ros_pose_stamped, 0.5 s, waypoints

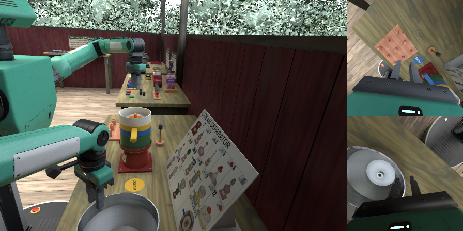R 401 -318 87, 0 0 -100, -72 70 0, 26. L 493 300 270, 0 0 -100, 66 -75 0, 24. Base. Camera 532 -791 537, 15 92 -37, 99 -13 6
right_pose: {position: {x: 0.4012, y: -0.3179, z: 0.0874}, orientation: {x: 0.390, y: -0.921, z: 0.001, w: 0.003}}
right_gripper: {position: 0.0265}
left_pose: {position: {x: 0.4927, y: 0.3004, z: 0.2704}, orientation: {x: -0.936, y: -0.351, z: 0.000, w: 0.002}}
left_gripper: {position: 0.0239}
base: {forward: 0.0000, left: 0.0000, turn_left: 0.000}

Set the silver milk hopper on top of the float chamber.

right_pose: {position: {x: 0.4009, y: -0.3181, z: 0.0648}, orientation: {x: 0.390, y: -0.921, z: 0.002, w: 0.001}}
left_pose: {position: {x: 0.4927, y: 0.3003, z: 0.2704}, orientation: {x: -0.936, y: -0.351, z: 0.000, w: 0.002}}
